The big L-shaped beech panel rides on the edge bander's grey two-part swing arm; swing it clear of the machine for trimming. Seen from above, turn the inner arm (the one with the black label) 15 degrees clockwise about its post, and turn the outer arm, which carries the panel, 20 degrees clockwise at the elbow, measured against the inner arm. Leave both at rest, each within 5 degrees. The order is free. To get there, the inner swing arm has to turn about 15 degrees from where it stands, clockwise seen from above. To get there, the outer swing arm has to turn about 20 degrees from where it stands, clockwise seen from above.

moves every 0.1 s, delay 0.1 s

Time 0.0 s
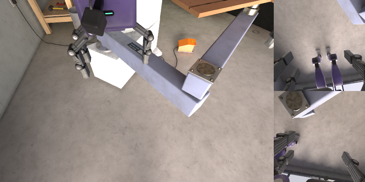C552 R610555327500600500599500515128e637508248 L489556313500600500599500515128e407507295

hold
R501498500 L504501502500501500500
R504495499 L511503504501502500500
R509489499 L523507509503504499500
R513483498 L536510514504507499500
R515479497 L544513517505509499500
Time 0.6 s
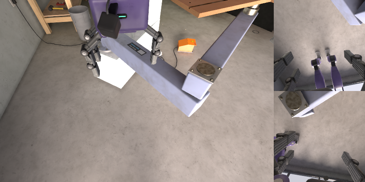C552 R613551326500600500599500515128e637508248 L496558316501600503600499510128e412508297

R517478497 L547514518506510498500
R515479498 L547515519506510498500e537506515
R512482498 L547515520507511498500e539506513
R509487498 L547515520507511497500e538508511
R506492499 L547515520507511497500e537510509
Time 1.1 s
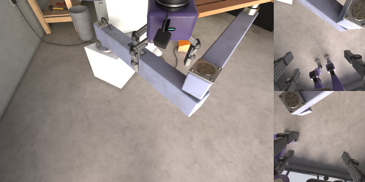C552 R620540325499600501599500515128e637508248 L522566327505599512599497490128e434512307

R503496500 L547516520508512497500e536510507
L547517520508512497500e535510505
L546517521508513497500e533510503
L545517522509514497500
L544518522509514497500
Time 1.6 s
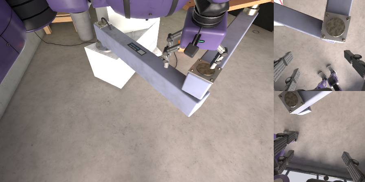C552 R621538325500600500599500515128e637508248 L547576338513597523594495466128e454517311

L544519522509515497500
L541519522510516496500
L537519521510516496500e522514498
L532517520508513497500
L527515517506509498500
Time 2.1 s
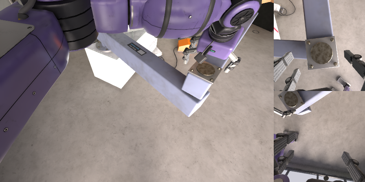C552 R621538325500600500599500515128e637508248 L570586350525591532580499440128e471526310

L519513513504505498500
L512509509
L506504506
hold
L500500500
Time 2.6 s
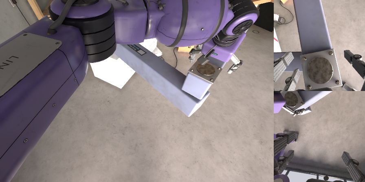C552 R621538325500600500599500515128e637508248 L577591355529589534576500435128e479531308

hold
hold
L501506503
L502514507
L504523510
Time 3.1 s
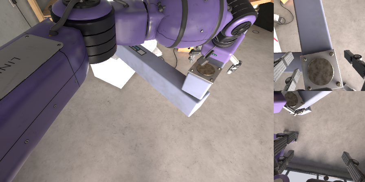C552 R621538325500600500599500515128e637508248 L578593356529589535576500435128e479531308

L507528512500500500460
L507526511500500500460
L506520508501500500460
L503511504e508503498
L502504501
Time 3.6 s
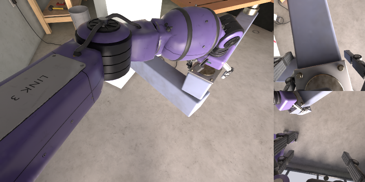C552 R621538325500600500599500515128e637508248 L581605361529589534576500435126e486540305

L500500501500499500460
L500500500499500500460
L501501498499500499490
L501501499500499499490
L501501499500499498490
hold
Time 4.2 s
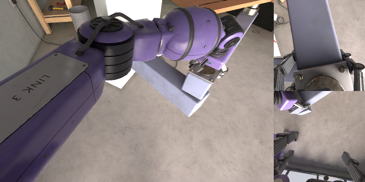C552 R622538325500600500599500515128e637508248 L581605361528589535576501435100e487539305

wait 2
L502501498
L503501497500499497500
L502501497
L502501496
L501501496
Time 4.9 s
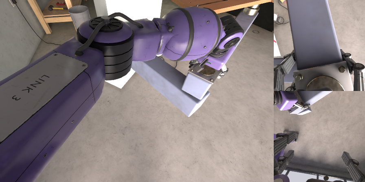C552 R621538325500600500599500515128e637508248 L581605361528589535576501435100e487539305

L501501495500500497500
L501501495
L501501494499501497500
L500501494
L500501493499502497500
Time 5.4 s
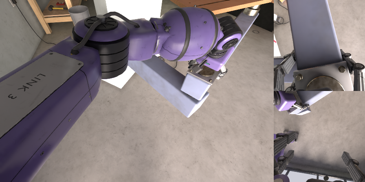C552 R622538325500600500599500515128e637508248 L579605360529589534575501434100e485539306

L500501492
L499501492499503497500
L499501491499503497500
L499501490499504497500
L499502490499505497500
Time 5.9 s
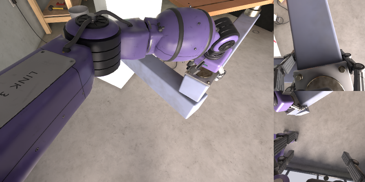C552 R622538325500600500599500515128e637508248 L577605358529589534574501433100e481539307

L499502489499505497500
L499502489499506497500
L499502488499507497500
L498502487499507497500
L498502486499508497500
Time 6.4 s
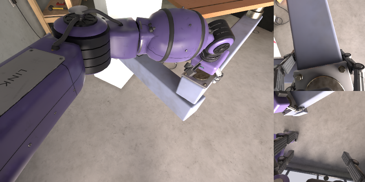C552 R622538325500600500599500515128e637508248 L574605355531589533572501430100e476539308

L497502486499508497500
L497502485499509497500
L497502485499509497500e484501503
L497502485499510498500
L496502484499510498500
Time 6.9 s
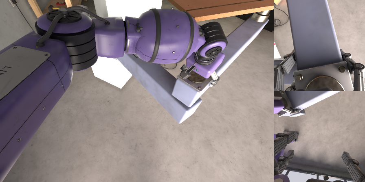C552 R622538325500600500599500515128e637508248 L569605350533589531567501426100e469538310

L495502483499510498500
L494502483499510498500
L494502482499510498500
L493502482499509498500
L493502482498509498500
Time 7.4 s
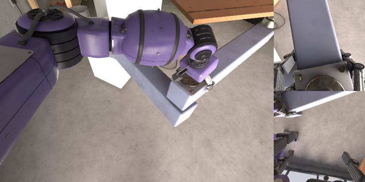C552 R622538325500600500599500515128e637508248 L563605344536589528559501420100e460538311

L493503483498509498500
L493503483498508498500
L492503483498507498500
L492503483498506498500e484500499
L492503484498505498500
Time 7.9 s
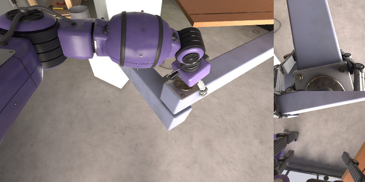C552 R622538325500600500599500515128e637508248 L557605338539589523549501413100e451538311

L492503485498504498500
L492503486498503498500
L493503487498502498500
L493503488498501498500
L493503488498500498500
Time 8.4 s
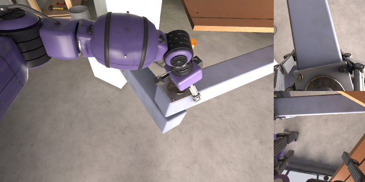C552 R622538325500600500599500515128e637508248 L551605333542589519538502407101e443537310

L493503489498499499500
L493503490498498499500
L493504490498497499500
L493504491498496498500
L494504492498496498500
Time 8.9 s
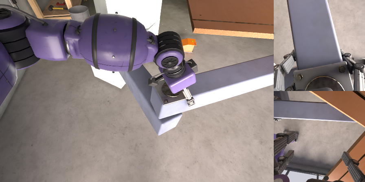C552 R622538325500600500599500515128e637508248 L546605329543589515529502404101e438537309

L495504492498495498500
L495504493498495498500
L495504493498495498500
L496504493498495498500
L496504493498496498500
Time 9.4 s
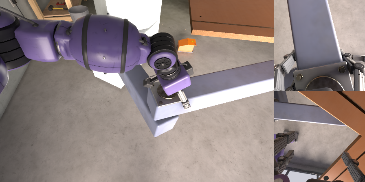C552 R622538325500600500599500515128e637508248 L543605326544589513526502403101e433537308

L497504493498496498500
L497504493498496498500
L497504493498497498500
L498504493e495501499
L499504493498497498500
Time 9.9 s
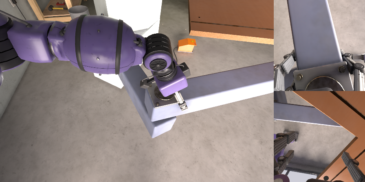C552 R622538325500600500599500515128e637508248 L540605325544589512524501403101e431537308

L499504494
L500504494498497498500
L500504494
hold
hold
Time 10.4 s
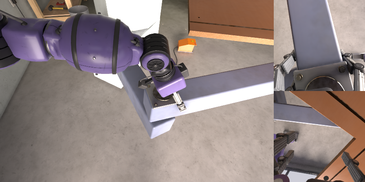C552 R622538325500600500599500515128e637508248 L539605324544589512523501403100e429535307

hold
L500500500500500500500
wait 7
L500500500500500500527
hold
hold
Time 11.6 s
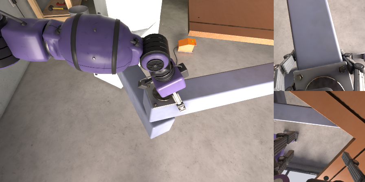C552 R622538325500600500599500515128e637508248 L539605324544589512523502403100e429535307

hold
hold
hold
hold
L499498498499499499500
L497494495498497499500
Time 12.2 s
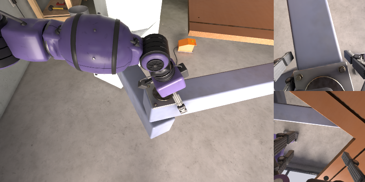C552 R622538325500600500599500515128e637508248 L539605324544589512523502403128e429535307

L494485494498497501500
L491473496498499506500
L491465498497500510500
L494462498496500512500
L498464499495500513500e525466504
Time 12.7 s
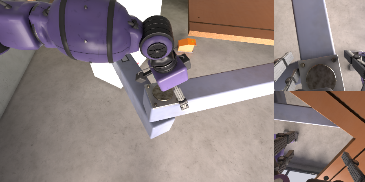C552 R622538325500600500599500515128e637508248 L535594322538592510527499404128e429527307

L503467500496501513500e528467503
L505475501497501510500
L505484501498500506500
L502493501499500503500
L501497500
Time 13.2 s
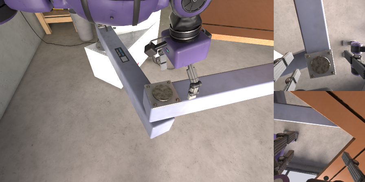C552 R621539325500600500599500515128e637508248 L536579322519598503527498404128e440514309

L500499500500500501500
hold
hold
R500500500 L500501500
hold
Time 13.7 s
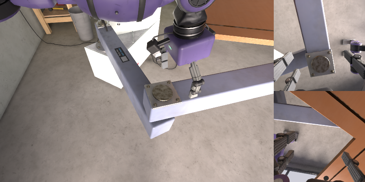C552 R621539325500600500599500515128e637508248 L536578322518598503526498404128e442513309

hold
hold
hold
hold
hold
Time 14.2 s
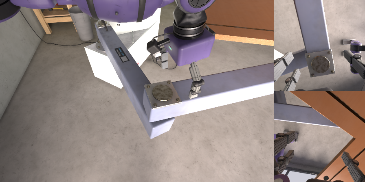C552 R622539325500600500599500515128e637508248 L536579322518598503526498404128e442513309

hold
hold
hold
hold
hold
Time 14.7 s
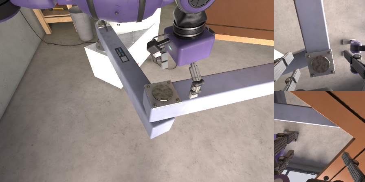C552 R622539325500600500599500515128e637508248 L536579322518598503526498404128e442513309

done
